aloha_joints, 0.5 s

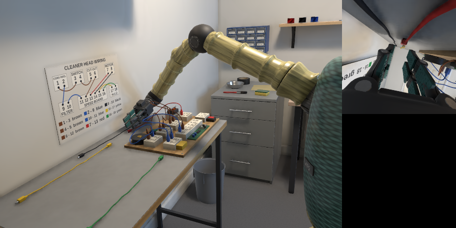R joints 122 30 -27 72 76 -91 42, 819 -575 47, 45 84 -30, -88 47 0, 30. Torso joints 476. Camera 500 701 499, 9 -95 -31, -100 -7 -6
[2.124, 0.530, -0.478, 1.258, 1.328, -1.590, 0.738, 0.27, 0.476]

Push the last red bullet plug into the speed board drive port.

[2.096, 0.539, -0.461, 1.239, 1.319, -1.595, 0.726, 0.21, 0.476]
